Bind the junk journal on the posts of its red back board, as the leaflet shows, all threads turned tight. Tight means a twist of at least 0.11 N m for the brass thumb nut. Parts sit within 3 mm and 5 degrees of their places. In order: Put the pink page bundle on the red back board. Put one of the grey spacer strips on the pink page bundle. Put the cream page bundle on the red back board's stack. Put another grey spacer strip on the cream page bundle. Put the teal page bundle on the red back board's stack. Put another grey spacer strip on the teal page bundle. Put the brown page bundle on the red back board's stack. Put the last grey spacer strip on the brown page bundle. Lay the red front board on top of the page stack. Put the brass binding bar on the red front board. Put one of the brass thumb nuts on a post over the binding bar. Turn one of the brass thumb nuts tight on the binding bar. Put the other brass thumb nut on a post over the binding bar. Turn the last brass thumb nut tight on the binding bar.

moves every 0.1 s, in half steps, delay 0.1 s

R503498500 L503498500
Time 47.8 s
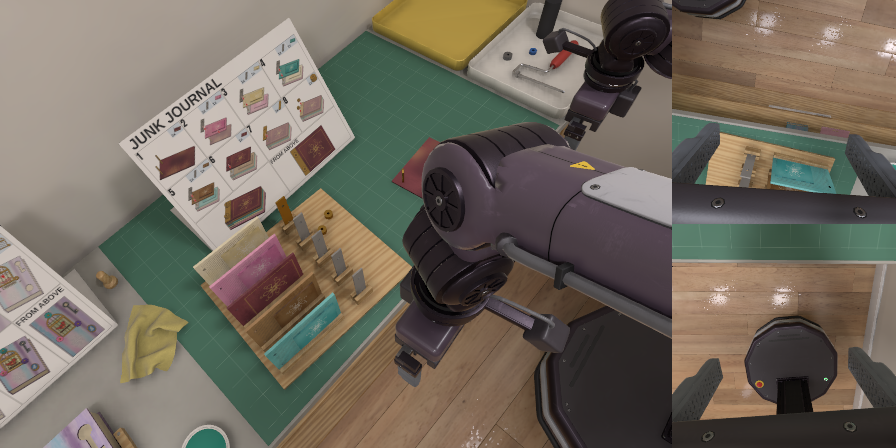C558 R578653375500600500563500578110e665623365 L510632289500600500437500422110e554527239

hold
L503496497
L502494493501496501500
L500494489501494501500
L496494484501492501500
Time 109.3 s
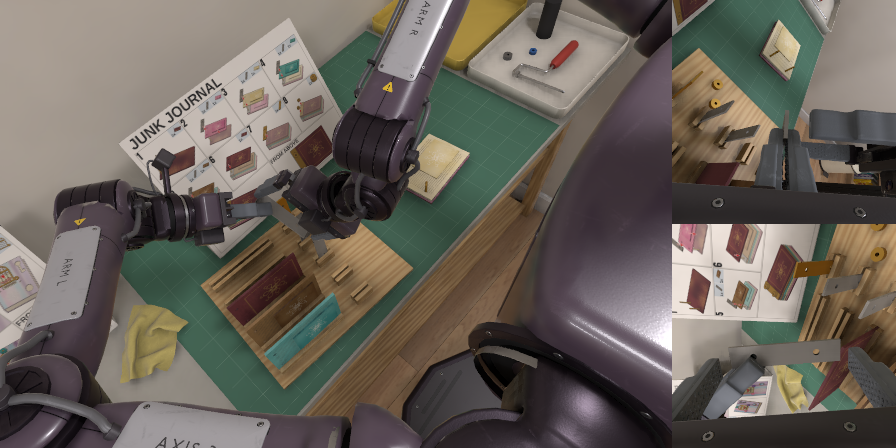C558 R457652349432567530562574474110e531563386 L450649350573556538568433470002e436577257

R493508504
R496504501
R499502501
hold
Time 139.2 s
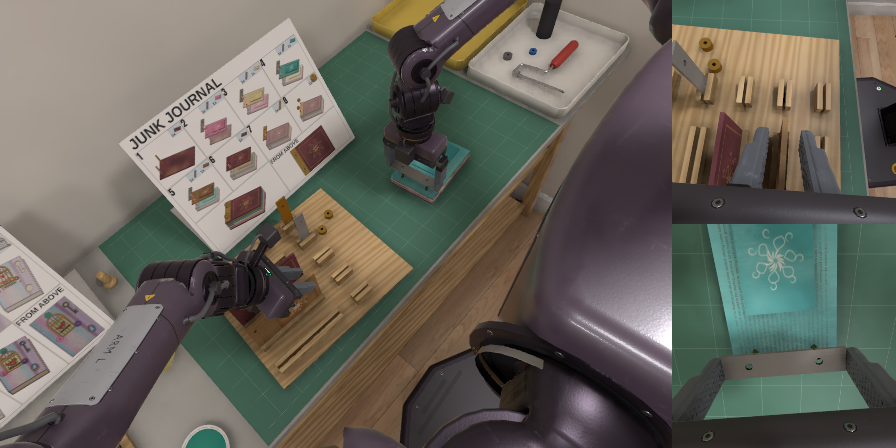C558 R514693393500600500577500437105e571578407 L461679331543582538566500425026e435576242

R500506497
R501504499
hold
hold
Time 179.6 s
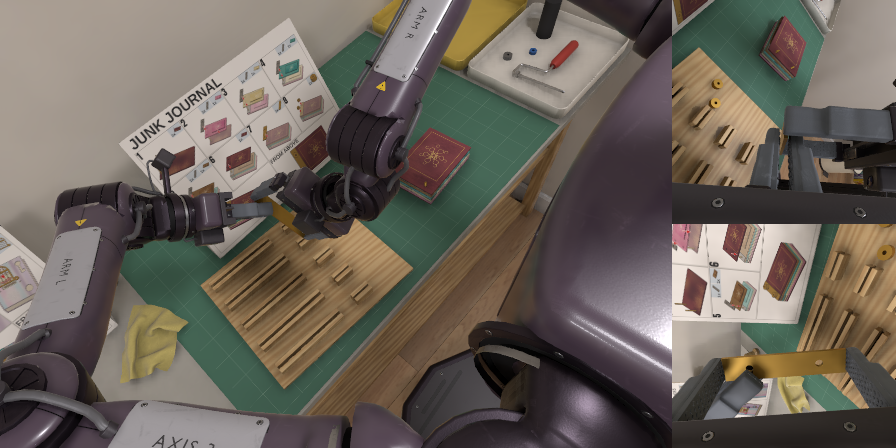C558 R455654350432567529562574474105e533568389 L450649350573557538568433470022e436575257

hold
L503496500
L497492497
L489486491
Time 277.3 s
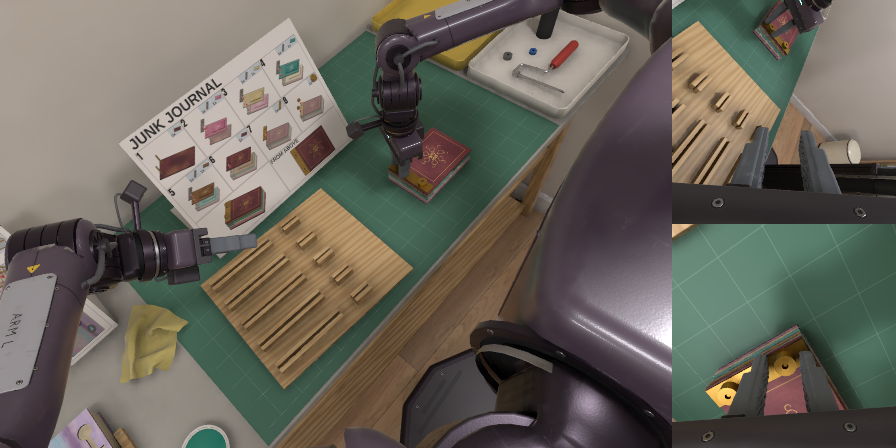C558 R507694399500600499457501590027e576598403 L446644333573557538568433470026e436570242

R501498499500398500500e487480504
R501498499501398501500
R501498499501398501500
R504500499500398500500
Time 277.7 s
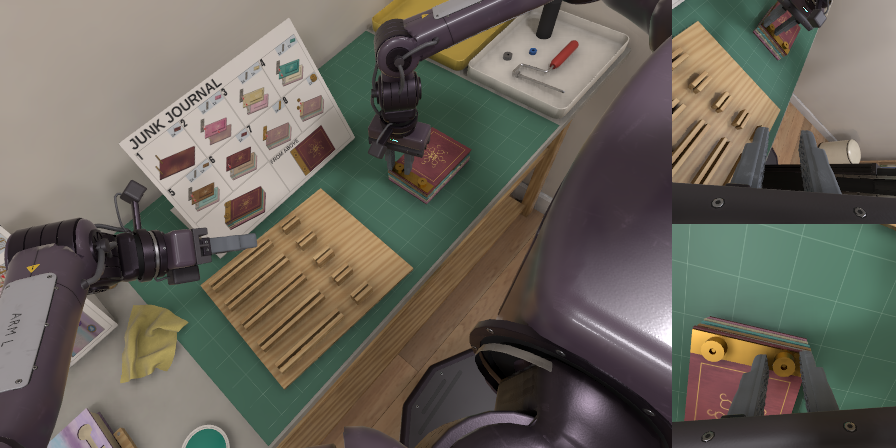C558 R507694399500600500403500524027e574593404 L445644333573557538568433470026e436569242

R501498499500398500500
R501498499500398500500e483482502
R501498499500396500500
R500498497499396501500
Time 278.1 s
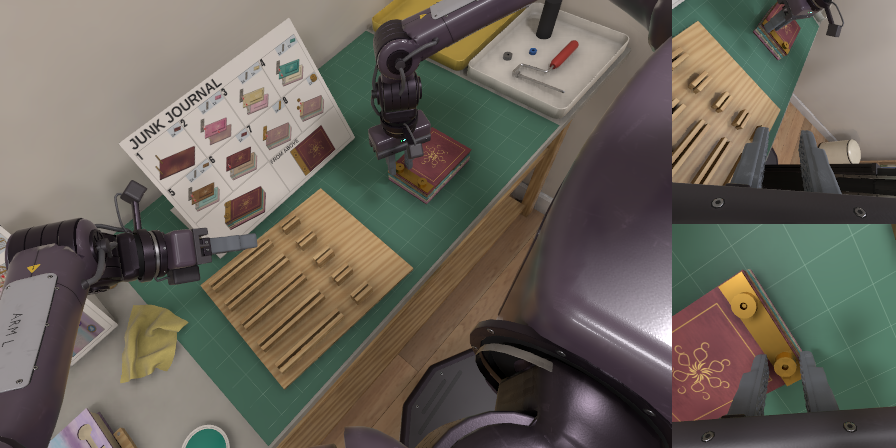C558 R507694399500600500414500448027e572590405 L445644333573557538568433470026e436570242

R501498499499398501500
R501500499500398500500
R501498499501398501500e482478501
R503498500501398501500
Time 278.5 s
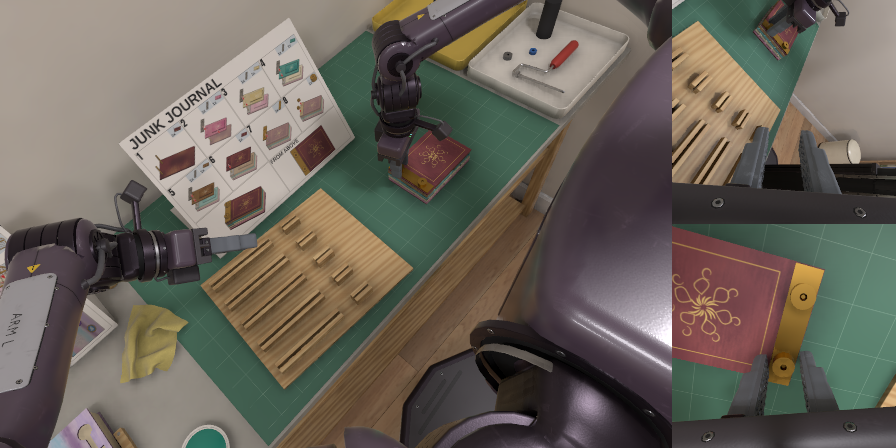C558 R507694399500600500476500403027e570585406 L446644333573557538568433470026e436570242

R503498500500398500500
R503498497500398500500
R501498499500406500500
R501498499500442500500
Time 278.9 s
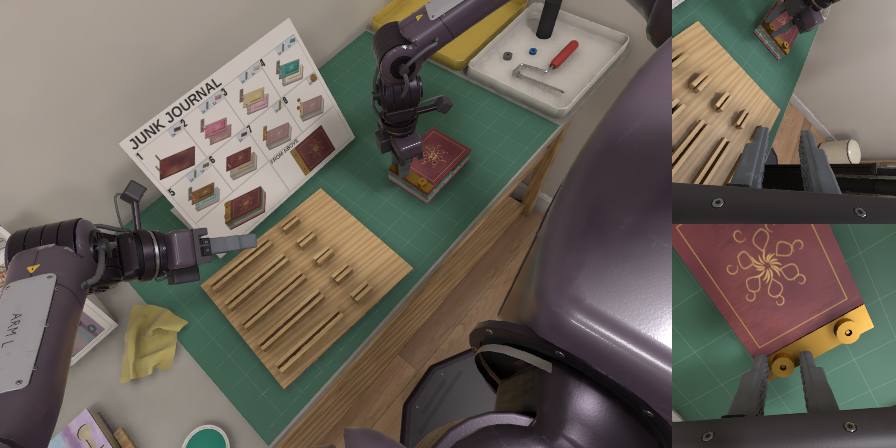C558 R507693399500600500550500413027e568581406 L445644333573557538568433470026e436570242

hold
hold
R501500499499500501500
hold
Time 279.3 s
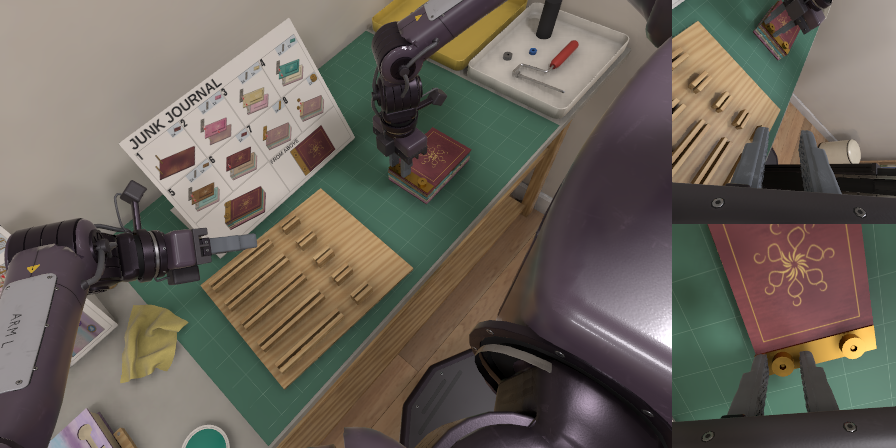C558 R507694399500600500557500418027e568581406 L445644333573557538568433470026e436570242

hold
R503498500500500500473
hold
hold
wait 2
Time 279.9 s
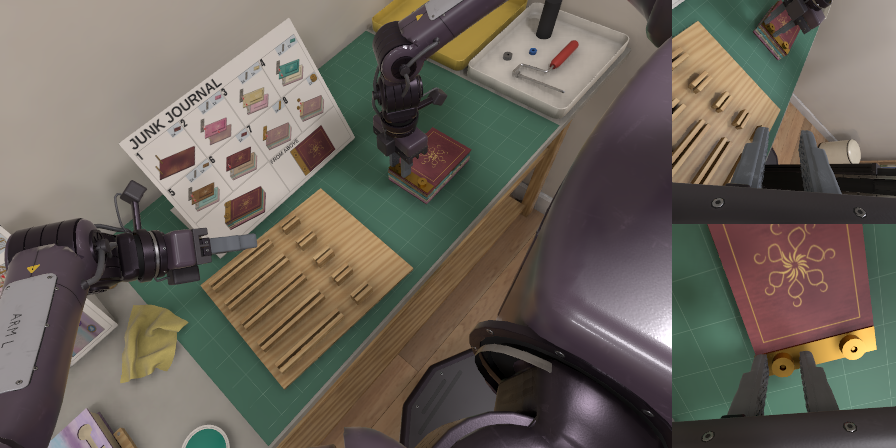C558 R507694399500600499557499418022e568581406 L445644333573557538568433470026e436570242

hold
hold
R501504499
R501508499500508500500
R501508499500542500500
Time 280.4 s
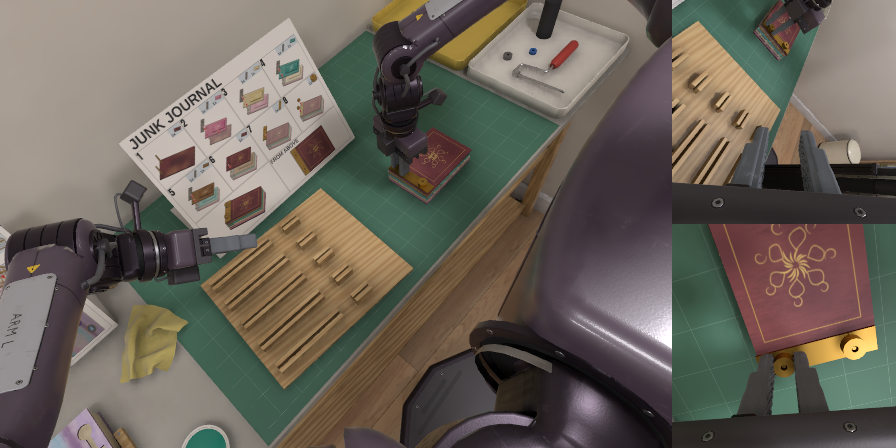C558 R507694399500600499557499418017e568581406 L446644333573557538568433470026e436570242

R501508499500578500500
R501508499500594500500e500522497
R501508499500598500500e500520497
R501508499500600500500
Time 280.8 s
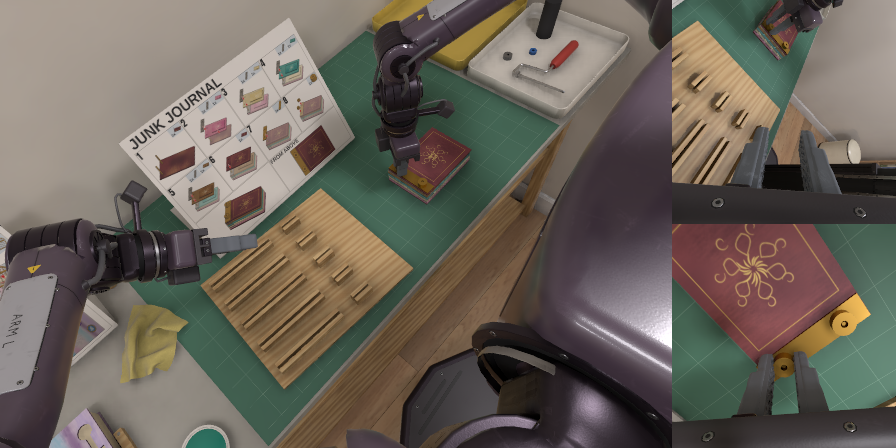C558 R507694399500600500512500401017e569584406 L446644333573557538568433470026e436569243

R501508499500598500500
R501508499500598500500
R503508500500600500500
R503508500500600500500
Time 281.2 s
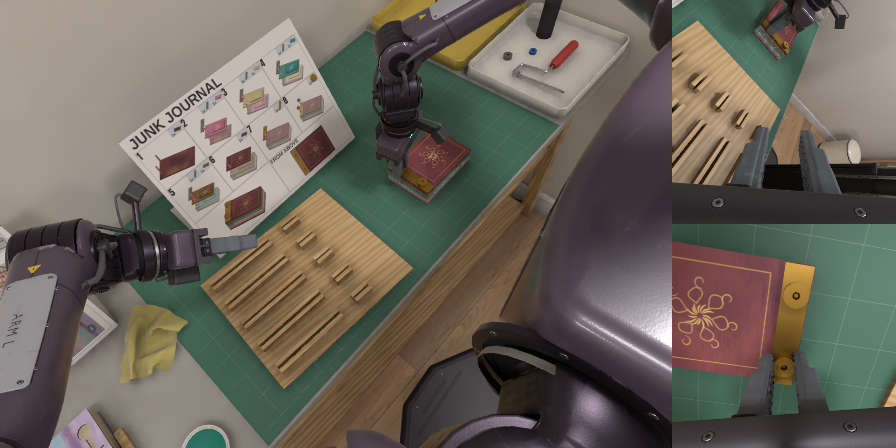C558 R507694399500600500434500425017e572589405 L446644333573557538568433470026e436570243

R503508500499598499500
R503508500499598499500e496518496
R503508500500600500500e499518496
R503508500500600500500e502518496
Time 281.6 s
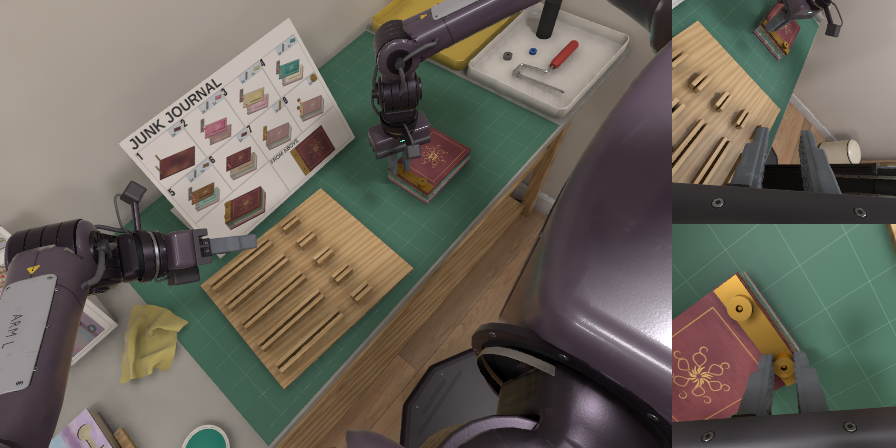C558 R507694399500600499401500489017e573593405 L446644332573557538568433470026e436570242

R503508500500600500500
R503508500500600500500
R503508500500592500500
R503508500500558500500
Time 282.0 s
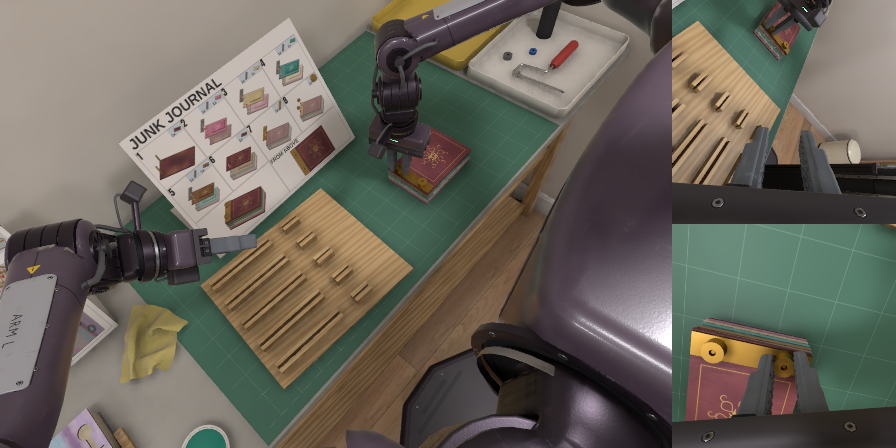C558 R506694399500600500419500559017e575596404 L446644333573557538568433470026e436570242

hold
hold
hold
R504508499500544500500
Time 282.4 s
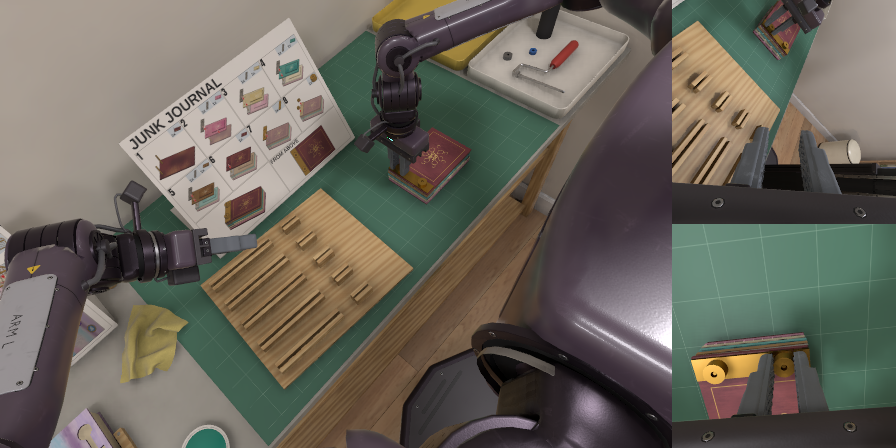C558 R506694399500600500430500571017e575597404 L446644332573557538568433470026e436570242

R504508499500580500500
R504508499499558499500
R504508499499522499500
hold
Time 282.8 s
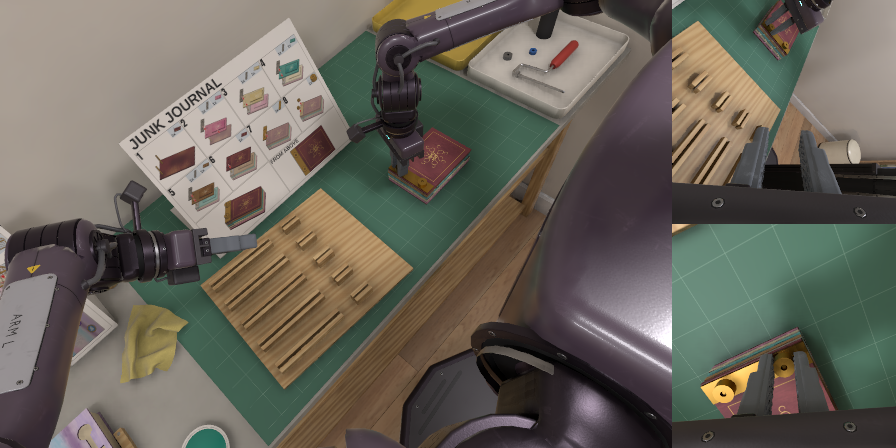C558 R506694399500600500461500592017e576599403 L446644333573557538568433470026e436570242

hold
R504508499500544500500
R504508499500578500500e497508497
R504508499500558500500e494506497
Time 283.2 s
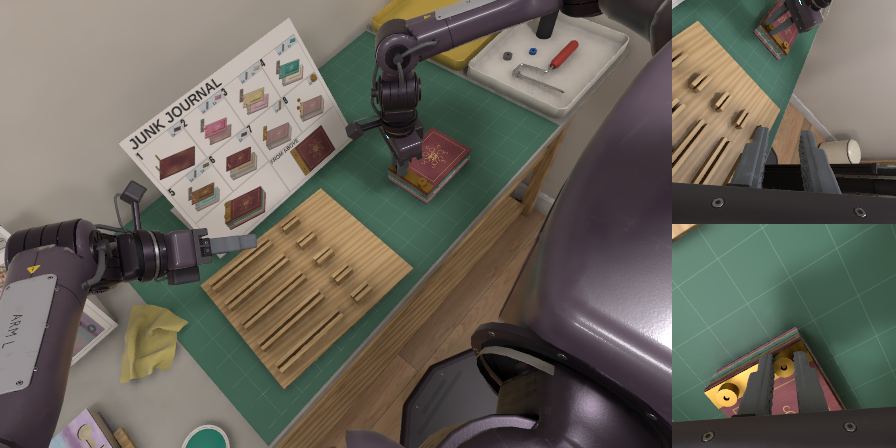C558 R506694399500600500474500597017e576599403 L446644333573557538568433470026e436570242

hold
hold
hold
R504508499499544499500
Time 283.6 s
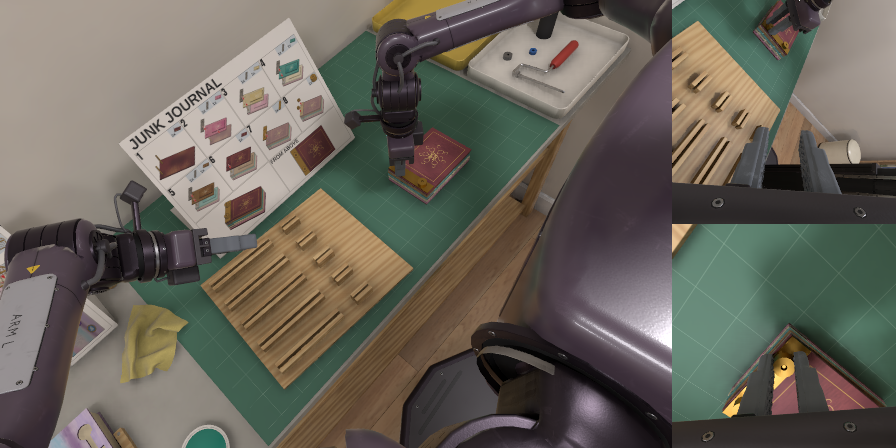C558 R506694399500600500499500600017e576600403 L446644332573557538568433470026e436570242

R504508499499580499500
R504508499500558500500
hold
hold
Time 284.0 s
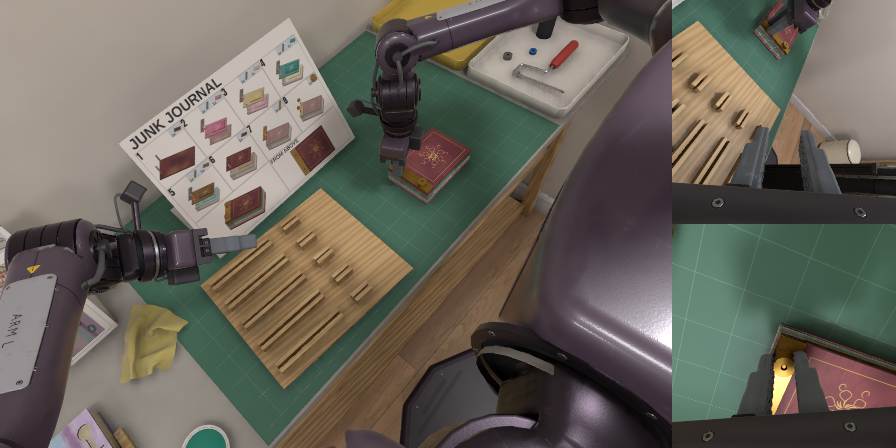C558 R506694399500600500535500594017e577601402 L446644333573557538568433470026e436570242

hold
R504502499
R504498499499502499533
hold
R504498499500502500500
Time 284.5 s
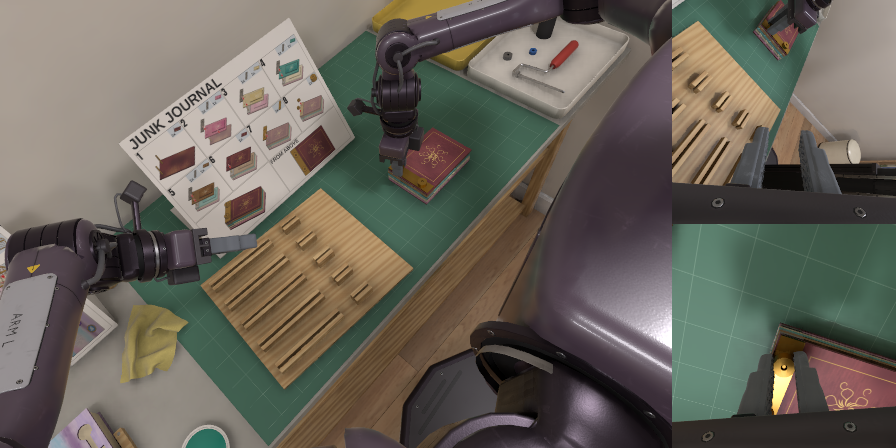C558 R506694399500600499536501593017e577601402 L445644333573557538568433470026e436570242

hold
hold
hold
R501498499
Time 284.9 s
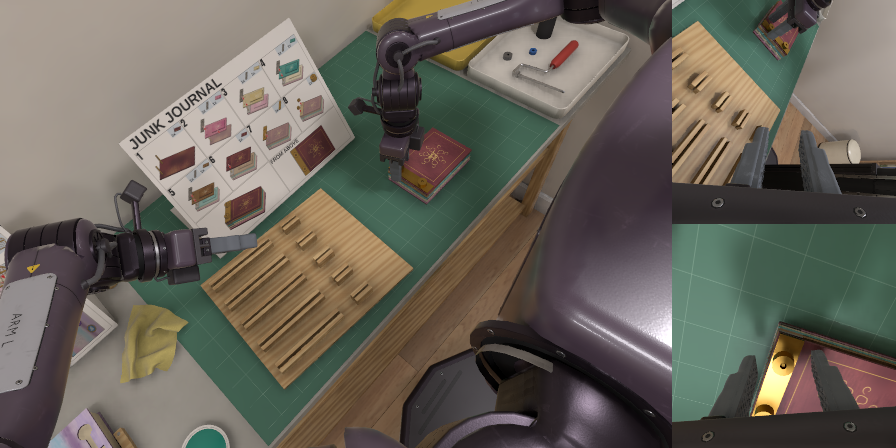C558 R507694399500600500536500593050e577601402 L446644333573557538568433470026e436569242

R501492499
R501484499e491484505
R501466499e493472510
R501446499e495462513
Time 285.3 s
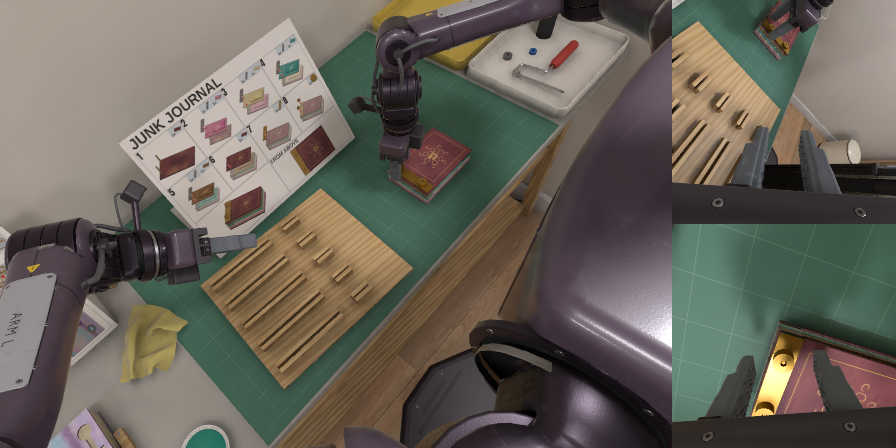C558 R507691399500600500536500593050e577598403 L446644333573557538568433470026e436570242

R501426499e495444515
R501410499e493432515
R501404499e493426513
R501410499e494426508
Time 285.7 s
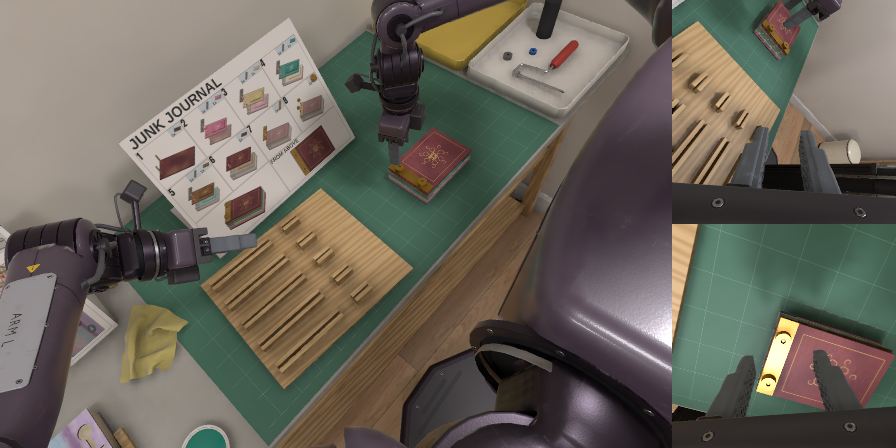C558 R507674399500600500536500593050e578584407 L446644333573557538568433470026e436570242

R501432499e493440504 Le500506508
R501458499e491458503
R501480499
hold
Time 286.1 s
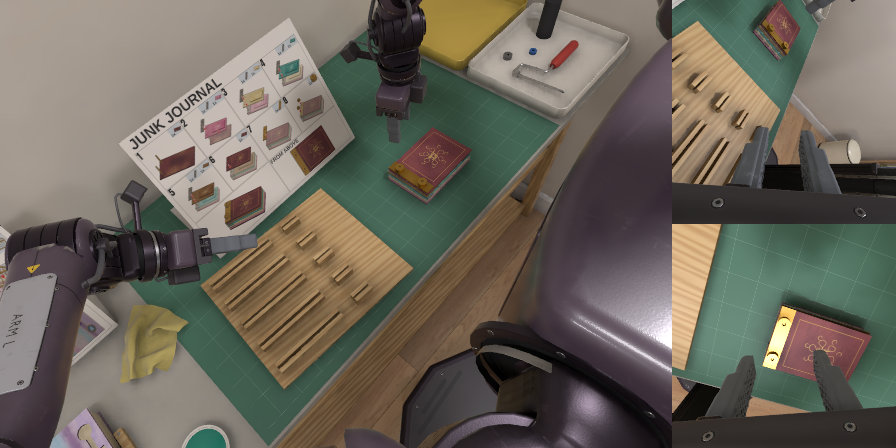C558 R507661399500600500537500593050e578574407 L446644333573557538568433470026e436570242

hold
hold
hold
hold
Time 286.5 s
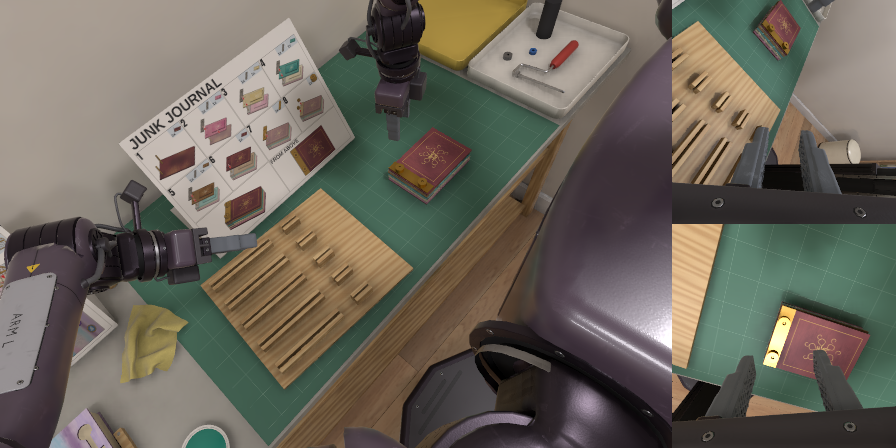C558 R507661399500600499536500593050e577574407 L446644333573557538568433470026e436570242

hold
hold
hold
hold
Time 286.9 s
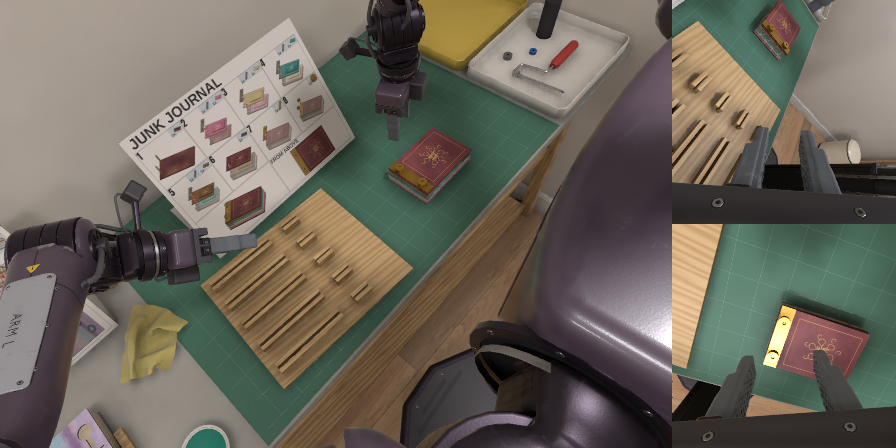C558 R507661399500600499536500593050e577574407 L445644333573557538568433470026e436570242

done
